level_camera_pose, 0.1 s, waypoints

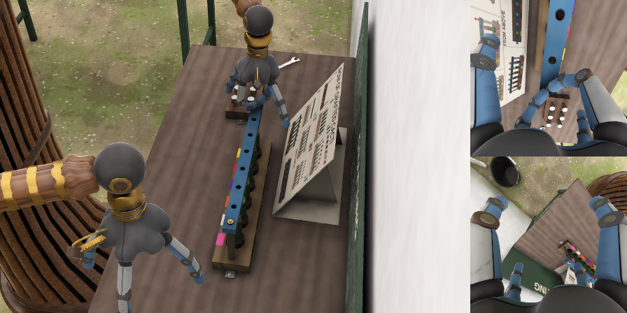R -195 948 644, 0 100 0, 17 0 99, 195, tips 0 -110 179, 109 0 179, 0 109 179, -109 0 179. L 43 1141 1355, -1 100 -9, -72 -8 -68, 7, tips 0 13 162, 122 0 174, 0 -13 161, -121 0 174. Base. Camera 1328, -1 71 71, 100 2 0
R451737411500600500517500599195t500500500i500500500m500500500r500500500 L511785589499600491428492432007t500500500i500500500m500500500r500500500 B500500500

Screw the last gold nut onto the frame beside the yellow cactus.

L511785589498599490402497482000t500498499m500503498r499500500
